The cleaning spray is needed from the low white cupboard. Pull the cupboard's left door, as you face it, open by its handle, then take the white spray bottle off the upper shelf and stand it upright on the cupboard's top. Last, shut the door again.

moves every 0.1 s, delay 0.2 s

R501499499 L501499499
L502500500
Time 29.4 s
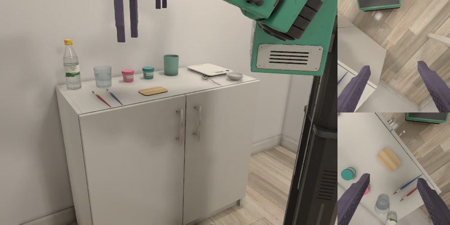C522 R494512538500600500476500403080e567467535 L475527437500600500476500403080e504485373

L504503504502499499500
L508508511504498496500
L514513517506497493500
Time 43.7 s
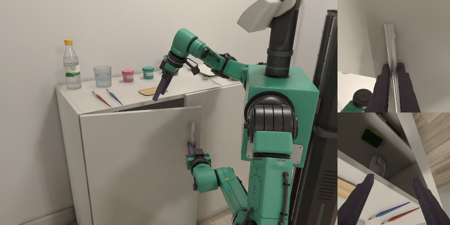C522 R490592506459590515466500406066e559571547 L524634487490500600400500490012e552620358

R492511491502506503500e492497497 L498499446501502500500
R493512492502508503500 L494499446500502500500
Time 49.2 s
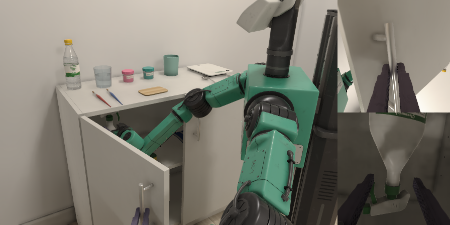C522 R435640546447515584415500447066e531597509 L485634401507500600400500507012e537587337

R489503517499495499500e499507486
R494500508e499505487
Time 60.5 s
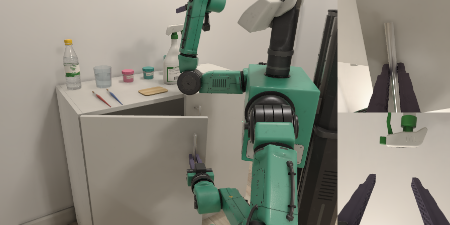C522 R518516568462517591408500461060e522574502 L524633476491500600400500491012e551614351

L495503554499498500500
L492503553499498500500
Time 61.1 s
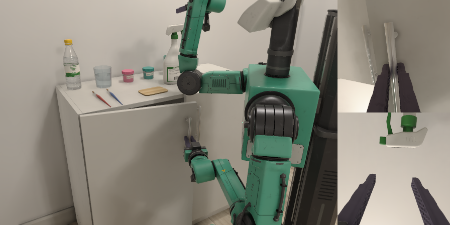C522 R518516568462517591408500461060e522574502 L520633510485499599401500485012e555630385

L492503521
L494503515
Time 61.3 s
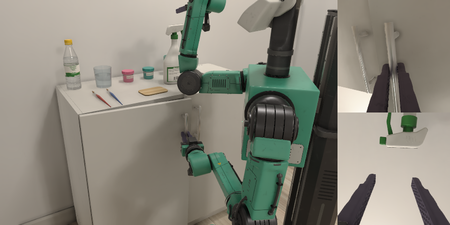C522 R518516569462517591408500461060e522574502 L517633518484499599401500484012e553630392

L496503510498500500523
L499503504
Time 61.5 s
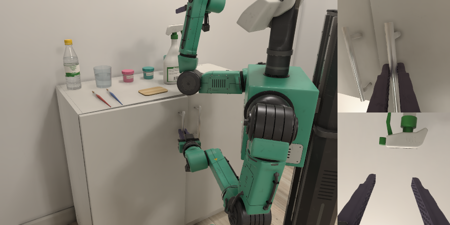C522 R518516569462517591408500461060e522574502 L515633523483499599401500483012e552630397

hold
L500501501
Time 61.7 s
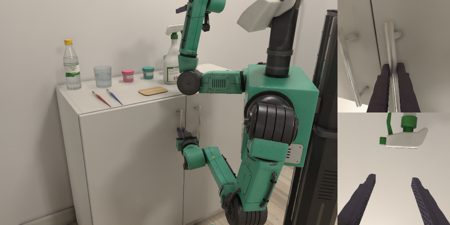C522 R518516568462517591408500461060e522574502 L514633525483499599401500483012e552630398

hold
hold
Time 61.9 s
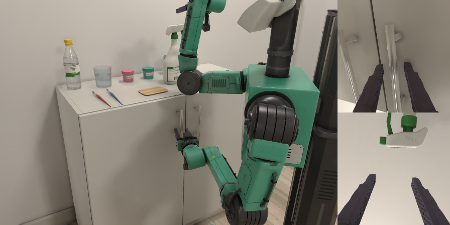C522 R518516568462517591408500461060e522574502 L514634525483500599401500483035e552630398

hold
hold
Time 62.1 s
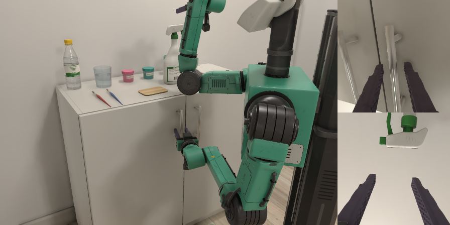C522 R518516568462517591408500461060e522574502 L514634525483501599401500483035e552630398

hold
R500499498
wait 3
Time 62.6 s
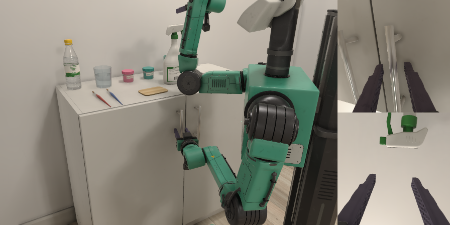C522 R518516568462517591408500461060e522574502 L514634525483501599401500483035e552630398

L504498480501499500500
L506497461
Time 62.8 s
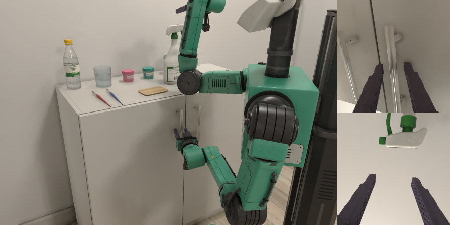C522 R517516568462517591408500461060e522574502 L514634525483501599401500483035e552630398

L508498451
L508498454
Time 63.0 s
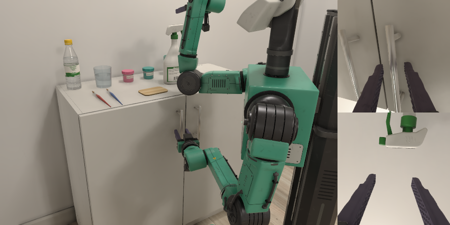C522 R517516568462517591408500461060e522574502 L515634517482500598402500482035e554630390

L506499471
hold
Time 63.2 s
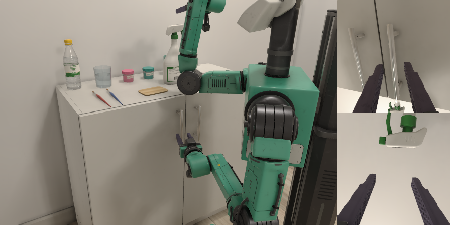C522 R518516568462517591408500461060e522574502 L517634507482500598402500482035e556629380

hold
hold
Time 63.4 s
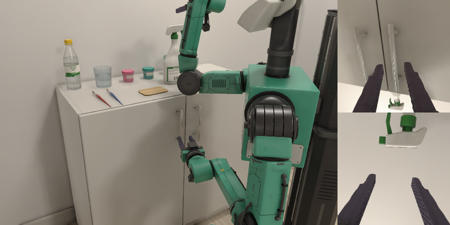C522 R518516568462517591408500461060e522574502 L517634505482500598402500482035e556629378

hold
hold
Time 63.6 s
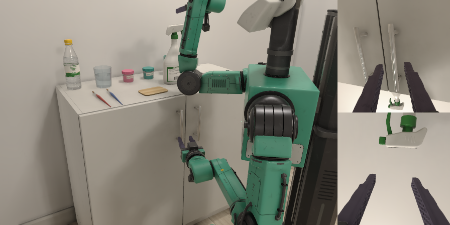C522 R517516568462517591408500461060e522574502 L517634505482500598402500482035e556629378

hold
hold
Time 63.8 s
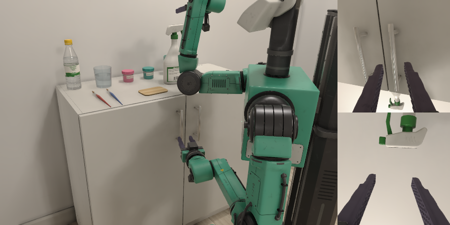C522 R517516568462517591408500461060e522574502 L517634505482500598402500482035e556629378

hold
hold
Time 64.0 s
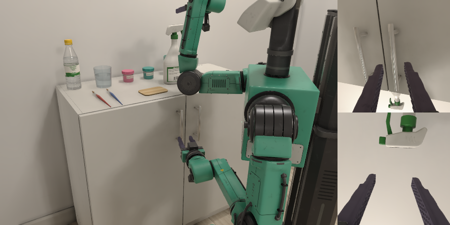C522 R517516568462517591408500461060e522574502 L517634505482500598402500482035e556629378

hold
hold
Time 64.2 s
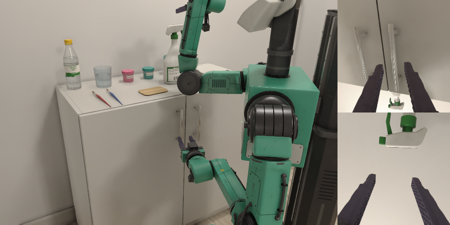C522 R517516568462517591408500461060e522574502 L517634505482500598402500482035e556629378

done
